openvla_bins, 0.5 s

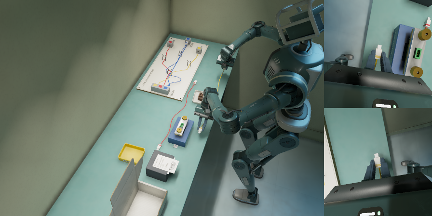R 430 -278 1981, 15 31 94, 93 27 -24, 15. L 217 112 1605, -20 91 36, -92 -30 24, 15. Base. Camera 2106, 0 -69 -72

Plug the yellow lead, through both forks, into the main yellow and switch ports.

113 86 93 116 115 140 1 77 75 100 150 130 151 0 128 128 128
